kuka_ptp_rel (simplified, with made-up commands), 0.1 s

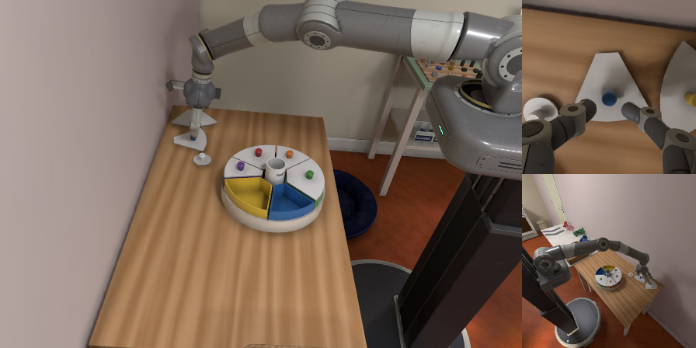R joints 8 87 -35 42 31 64 25, 784 -242 60, 12 3 -99, 18 -98 0, 30, tips 0 -28 176, 30 122 159, 0 26 178, -30 125 157. Torso joints 917. Camera 493 829 812, 4 -76 -65, -99 -13 9

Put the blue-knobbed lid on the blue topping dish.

PTP_REL {A1 0.04, A2 0.13, A3 -0.05, A4 -0.30, A5 -0.07, A6 0.13, A7 0.11}
GRIP(30.0)
